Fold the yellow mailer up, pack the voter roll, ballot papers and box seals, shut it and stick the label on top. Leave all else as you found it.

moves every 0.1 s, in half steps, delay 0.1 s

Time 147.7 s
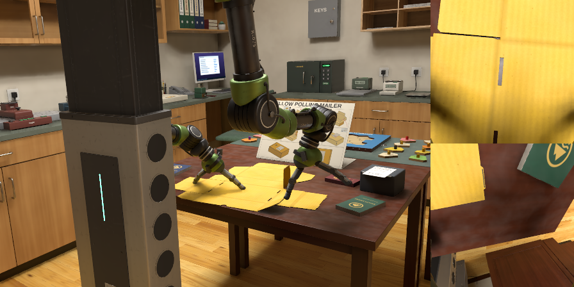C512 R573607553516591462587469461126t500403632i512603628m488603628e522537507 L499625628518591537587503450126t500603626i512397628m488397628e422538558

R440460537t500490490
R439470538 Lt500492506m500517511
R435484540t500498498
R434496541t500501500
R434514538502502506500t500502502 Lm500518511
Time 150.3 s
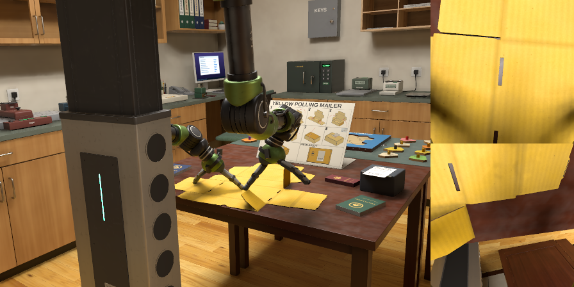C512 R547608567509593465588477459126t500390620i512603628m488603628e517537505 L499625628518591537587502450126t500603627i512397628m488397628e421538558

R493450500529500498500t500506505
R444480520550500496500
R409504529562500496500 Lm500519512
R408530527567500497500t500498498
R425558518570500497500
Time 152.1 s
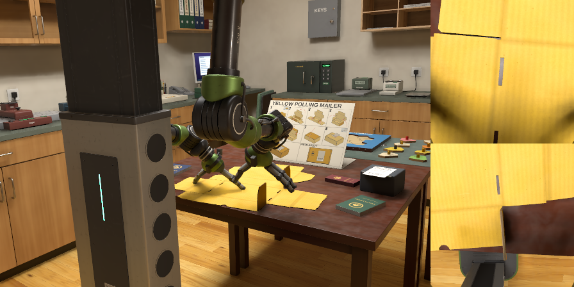C512 R534608570512597521587500451126t500400629i512603628m488603628e502535477 L499625628518591537587503450126t500603626i512397628m488398628e422538558

Rt500526516i500484512m500484512 Lt500489508
Rt500527514i500482512m500482512
Rt500529510i500481511m500481511
Rt500529507i500481509m500481509
Rt500530505i500480508m500480508
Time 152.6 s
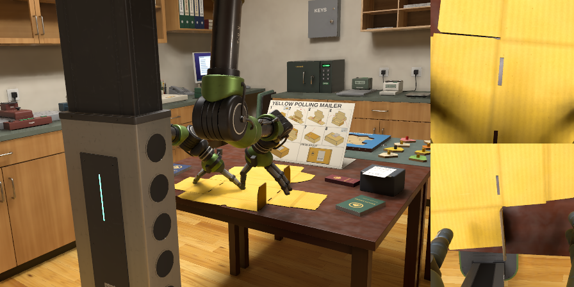C512 R534608570512597521587500451126t500426644i512587640m488587640e502535477 L499625628518591537587503450126t500603627i512397628m488397628e422538558

Rt500530501i500480507m500480507 Lt500490508
Rt500529498i500480505m500480505
Rt500524496i500479504m500479504
Rt500517496i500479503m500479503 Lm500520512
Rt500509497i500479501m500479501
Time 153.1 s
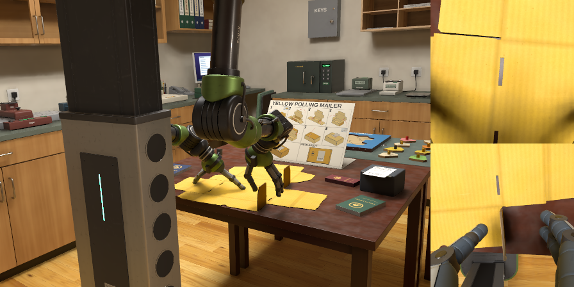C512 R534608570512597521587500451062t500475649i512555652m488555652e502535477 L499625628518591537587503450126t500604626i512397628m488397628e422538558

Ri500479500m500479500
Ri500479498m500479498 Lm500520512
Ri500481497m500481497 Lt500488509
Rt500505500i500476494m500476494
R501502502i500480495m500480495
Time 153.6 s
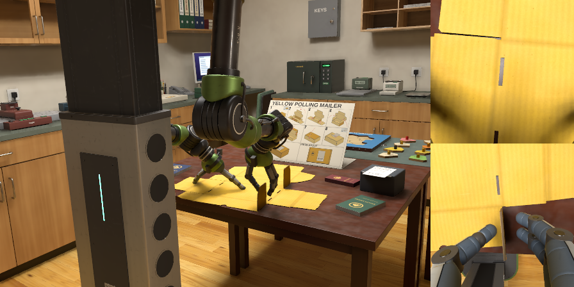C512 R534608570512597521587500451022t500484646i512524651m488524651e502535477 L499625628518591537587503451126t500604626i512397628m488398629e422538558

Rt500505500 Lt500488509
Rt500506500
R499502503t500502499i500498499m500498499 Lm500519512
Rt500511495i500491496m500491496
Rt500520488i500483491m500483491
Rt500526484i500478488m500478488
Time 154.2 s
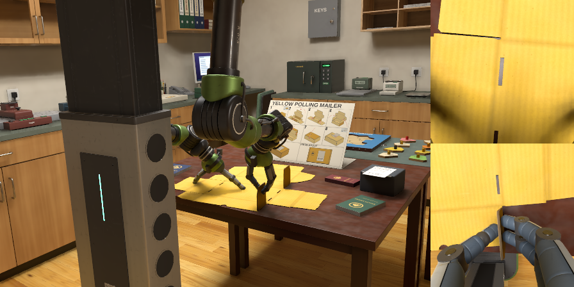C512 R534608570512597521587500451000t500489646i512506647m488506647e502535477 L499625628518591537587503450126t500603626i512397628m488398628e422538558

Lt500488509
hold
Rt500524486
hold
Lm500520513
R502500506
R504498509
R508494516497500502500
R513492523 L496532498t500488509
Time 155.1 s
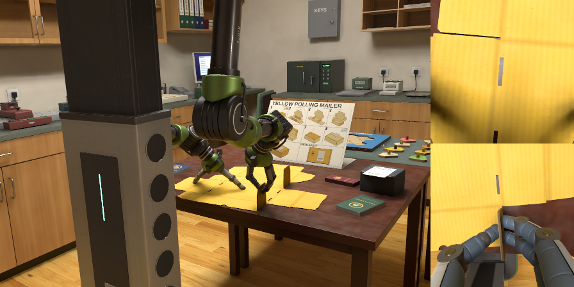C512 R534608570512597521587500451000t500491644i512505647m488505647e502535477 L499625628519591537587502450126t500603627i512397628m488397628e422538558

R518492531495500503500 L496530498
R521492539493500504500
R526496547493500504500 L496528498t500488509
R528500554493502504500 Lm500521513
R530506557493502504500
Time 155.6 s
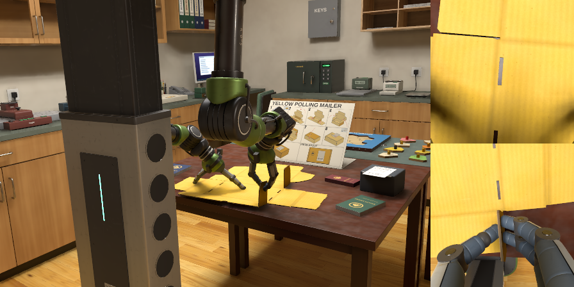C512 R536607573510598517587500451000t500491645i512505647m488505646e505536483 L499625628518591537587502451126t500603627i512397628m488397628e422538558

R531514559493502504500 L494528494
R530522557493500504500
R529530552493500504500 L494528494499504503500
R525538546495500503500
R522542538495502503500 Lt500489508
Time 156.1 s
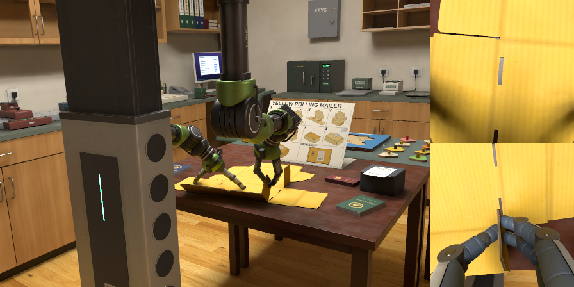C512 R542608583506599511587500451000t500492644i512505647m488506646e512537495 L499625628518591538588502452126t500602627i512397628m488398628e422538558

R517542530495502503500
R513542523495502503500
R508538516t500523487i500478487
R505534511498500501500 Lt500490508
R502528506498500501500
